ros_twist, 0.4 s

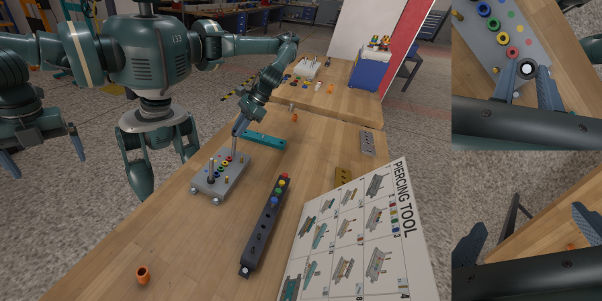R 340 -344 206, -1 -1 -100, -1 100 -1, 110. L 335 179 139, -12 -45 -89, -96 26 0, 26. Base. Camera 853 -228 549, -65 46 -61, 54 84 6

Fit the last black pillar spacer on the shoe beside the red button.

right_twist: {linear: {x: 0.000, y: 0.000, z: 0.000}, angular: {x: 0.00, y: 0.00, z: 0.00}}
right_gripper: {position: 0.110}
left_twist: {linear: {x: -0.001, y: 0.000, z: -0.035}, angular: {x: 0.00, y: 0.00, z: 0.00}}
left_gripper: {position: 0.016}
cmd_vel: {linear: {x: 0.000, y: 0.000}, angular: {z: 0.000}}
